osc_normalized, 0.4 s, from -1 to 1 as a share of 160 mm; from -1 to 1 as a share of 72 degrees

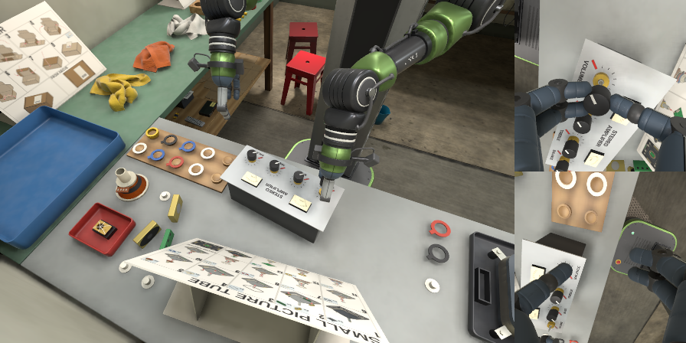R 432 -190 226, 0 0 -100, -91 -43 0, 60, tips 0 -39 138, 12 38 139, -12 37 139. L 482 117 159, -6 -2 -100, 95 30 -6, 16, tips 0 16 128, 12 -17 131, -12 -18 130. Base. Camera 853 185 703, -48 -34 -81, -54 84 -4

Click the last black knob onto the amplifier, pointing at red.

[0.000, 0.000, 0.000, 0.000, 0.000, 0.000, 0.05, 0.000, 0.000, 0.000, 0.000, 0.000, 0.000, 0.000, 0.000, 0.000, -0.006, 0.008, -0.161, -0.013, 0.041, 0.000, 0.99, 0.000, 0.000, 0.000, 0.000, 0.000, 0.000, 0.000, 0.000, 0.000, 0.000, 0.000, 0.000]
